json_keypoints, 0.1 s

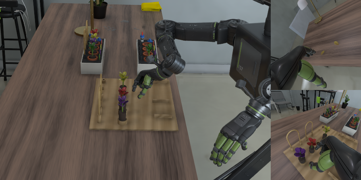R 497 -165 150, 50 8 -86, 15 -99 -1, 29, tips 14 16 124, 15 77 125, 6 44 74, -10 40 66, -21 39 59. L 368 423 257, 0 0 -100, -96 -26 0, 96, tips 15 12 123, 21 -106 124, 4 -106 125, -13 -107 122, -28 -104 102. Base. Camera 899 1297 1008, -23 -84 -49, -97 24 3
{"right": {"points": [436.7, -174.4, 253.2, 493.6, -140.5, 150.2, 500.8, -188.9, 149.8], "thumb": [14.5, 16.5, 124.4], "index": [14.7, 76.9, 125.5], "middle": [6.5, 43.8, 74.0], "ring": [-9.7, 40.1, 65.8], "little": [-21.3, 39.3, 59.1]}, "left": {"points": [367.8, 423.4, 377.3, 312.3, 407.9, 257.1, 424.2, 438.5, 257.5], "thumb": [15.1, 12.0, 123.1], "index": [21.1, -105.7, 124.2], "middle": [4.0, -106.2, 125.3], "ring": [-12.5, -106.9, 121.5], "little": [-28.1, -104.4, 102.2]}, "base": [0.0, 0.0, 0.000]}

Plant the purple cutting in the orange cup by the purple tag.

{"right": {"points": [443.4, -159.0, 226.2, 500.2, -124.7, 123.3, 507.5, -173.2, 122.8], "thumb": [14.4, 16.4, 124.4], "index": [14.7, 76.5, 125.8], "middle": [6.5, 43.6, 73.6], "ring": [-9.7, 39.9, 65.5], "little": [-21.1, 39.3, 59.1]}, "left": {"points": [367.7, 422.8, 377.4, 312.2, 407.4, 257.2, 424.1, 437.9, 257.6]}}
